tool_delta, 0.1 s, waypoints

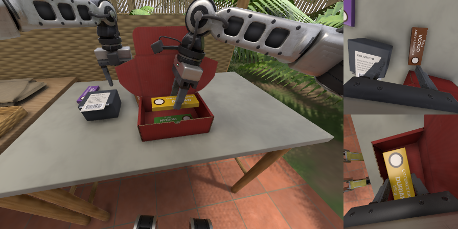R 12 210 312, -25 97 -4, -17 0 99, 54. L -201 209 442, 0 100 -1, 97 0 23, 80. Base. Head 3 41. Camera 1105, 0 66 75, 100 0 0

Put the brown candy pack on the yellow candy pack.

R500500500500500500490 L516559530500500481500 B500500500 E498500
